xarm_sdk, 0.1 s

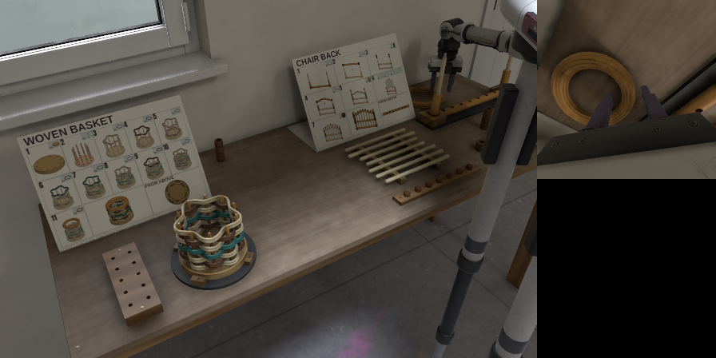R 904 99 44, 0 0 -100, -3 -100 0, 50. Base. Camera -734 538 813, 80 11 -59, 11 -99 -5
arm.set_servo_cartesian([903.8, 99.1, 43.5, 180.0, -0.1, -1.6])
arm.set_gripper_position(388)
base.move(0.0, 0.0, 0.0)

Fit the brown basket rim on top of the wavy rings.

arm.set_servo_cartesian([903.9, 99.1, 40.3, 179.7, 0.0, -1.4])
